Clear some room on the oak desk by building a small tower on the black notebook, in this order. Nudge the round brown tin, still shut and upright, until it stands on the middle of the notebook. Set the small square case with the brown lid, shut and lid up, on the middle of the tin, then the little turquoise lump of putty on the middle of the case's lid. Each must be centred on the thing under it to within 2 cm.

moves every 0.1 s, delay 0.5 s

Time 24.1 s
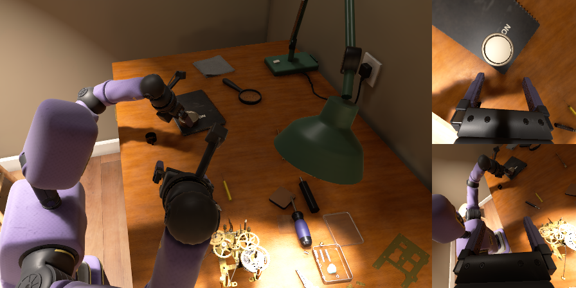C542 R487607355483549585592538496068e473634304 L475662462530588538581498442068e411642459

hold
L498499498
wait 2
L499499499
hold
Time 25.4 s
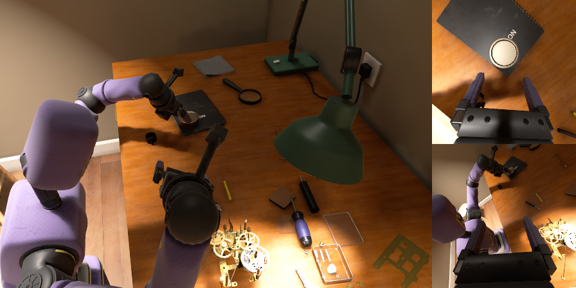C542 R487607355483549585592538496068e473634304 L474662463528587541582500443068e411643459

L502501517
L502500518501500500500
L502499518
L502499517
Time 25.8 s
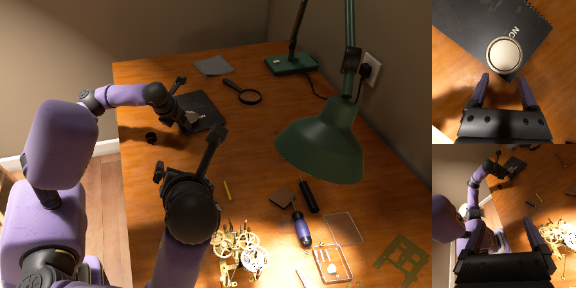C542 R487607355483549585592538496068e473634304 L476671465528587541582500443052e410646460

L502498517
L502498517
L502499516
L501499514
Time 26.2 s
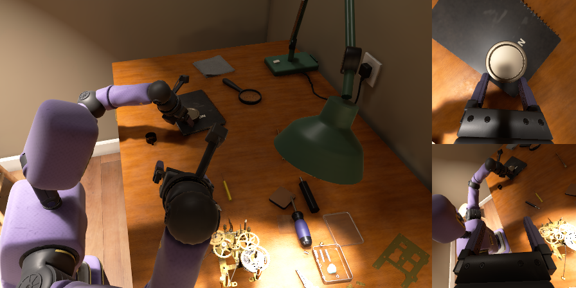C542 R487607355483549585592538496068e473634304 L477673474528587541582500443052e410647460

L500499507
L499499501
hold
hold
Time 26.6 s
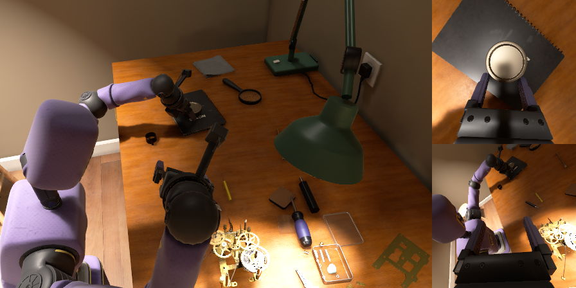C542 R487607355483549585592538496068e473634304 L479673482528587541582500443052e411647460

L499492496
L499483492
L504473487500504499500
L510469483500508497500e511484494
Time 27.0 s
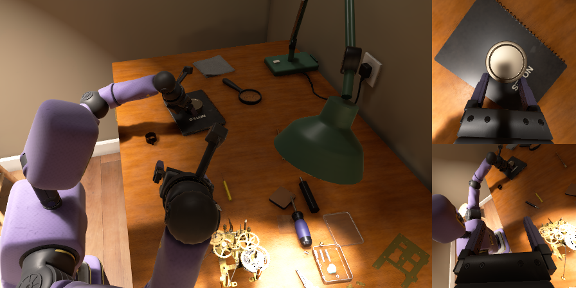C542 R487607355483549585592538496068e473634304 L479673485528587541582500443052e411647460

L517480477501512496500e510489495
L522493471501515495500
L525501468501516494500
L525502467501517493516
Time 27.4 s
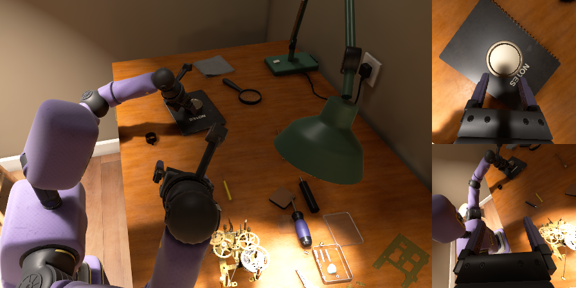C542 R487607355483549585592538496068e473634304 L480666482530587540581500441052e413645459

L524502466501517494500
L524502466501517494500
L525503466501517494500
L525502467501517493500
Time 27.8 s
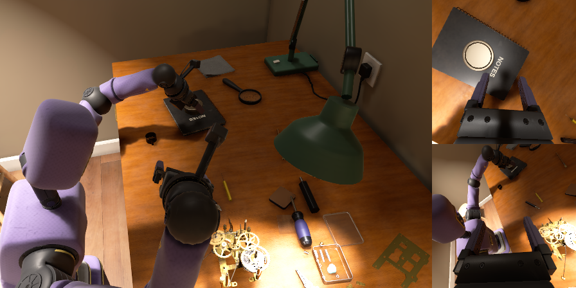C542 R487607355483549585592538496068e473634304 L489661470544583534567495426052e416642458

L524502467501518493500
L524503467501518494500
L524502466501517494500e517501492
L523502466500517493500e519500491
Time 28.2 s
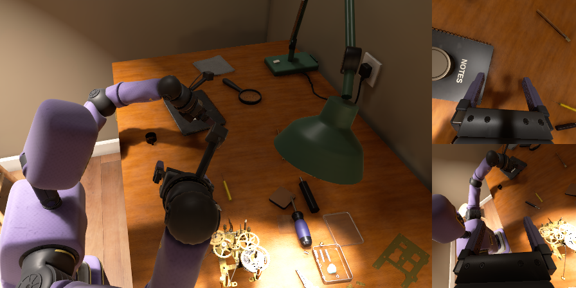C542 R487607355483549585592538496068e473634304 L501662456558578522545492411068e420643456

L523502467500517493500
L523503467501517494500
L523502466501517494500
L523502466501517493500
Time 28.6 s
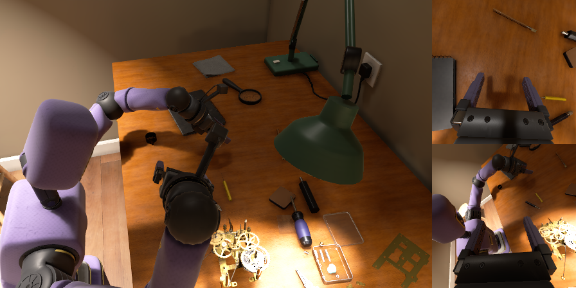C542 R487607355483549585592538496068e473634304 L512664441569572507519491402068e427644454

L522502467501517493500
L522502467501517493500
L522502467501517494500
L521503467501517494500
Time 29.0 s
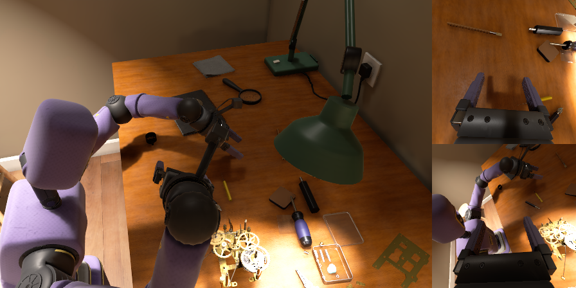C542 R487607355483549585592538496068e473634304 L523665426574566489493491401068e434645450

L520503468501516493500
L518502471500515494500
L513501478500511496500
L508501485500507497500
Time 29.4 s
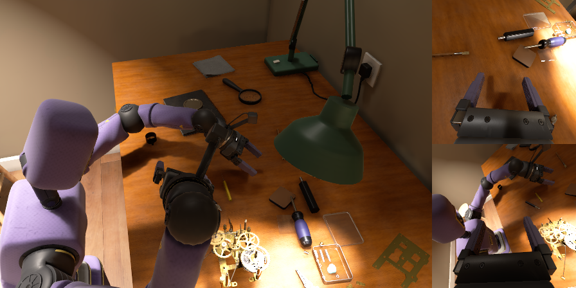C542 R487607355483549585592538496068e473634304 L533666412575559470467495406068e444648442

L503501493500504498500
hold
hold
L496499500
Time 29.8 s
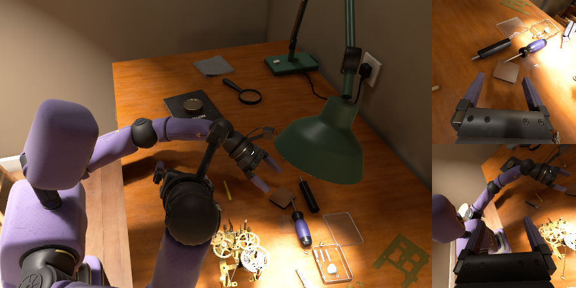C542 R487607354483549585592538496068e473634304 L542667399571554455447499415068e453652431

hold
hold
L500504498
L503510496
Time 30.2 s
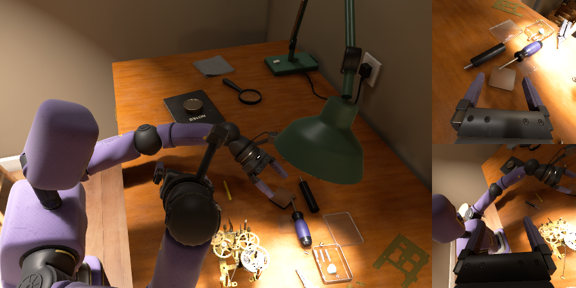C542 R487607354483549585592538496068e473633304 L543667397570553452444500417068e454653428

L503513494
L503514495
L502513495
L500510496
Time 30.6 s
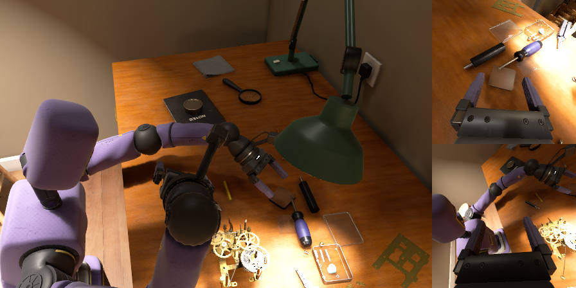C542 R487607354483549585592538496068e473634304 L544668397570553452444500417068e455653427

L498506498
hold
hold
L496498500500500500495
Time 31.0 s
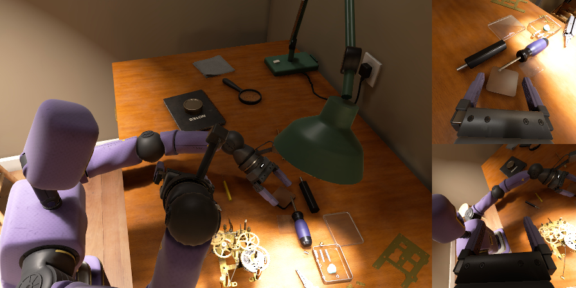C542 R487607354483549585592538496068e473634304 L546674395570553452444500417068e457656422

hold
hold
L496499500500500499495
hold
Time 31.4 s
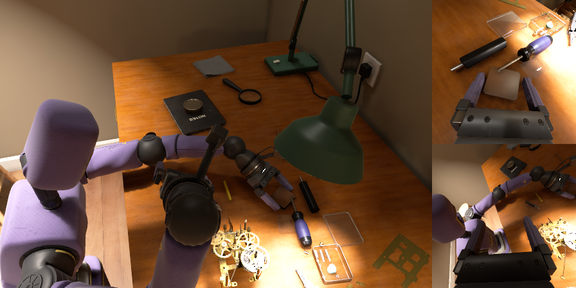C542 R487607354483549585592538496068e473633304 L547676394570553452444499417068e457657421

L495499500500500500495
hold
L496499500500500500495
hold
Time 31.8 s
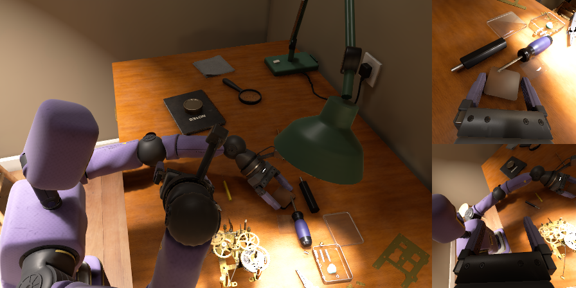C542 R487607354483549585592538496068e473634304 L547676394570553452444500417059e457656421

hold
hold
hold
hold
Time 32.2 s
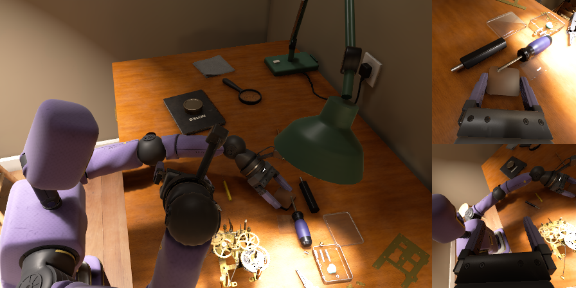C542 R487607354483549585592538496068e473634304 L547676394570553452443500418056e457656421

L495499500
L494499501
L493499501
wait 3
L493497504
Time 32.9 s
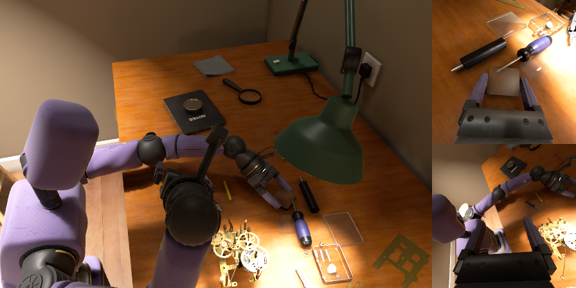C542 R487607354483549585592538496068e473634304 L547676394570553452443500418056e457657422

L489494508
L488486510
L489480510
L490482509
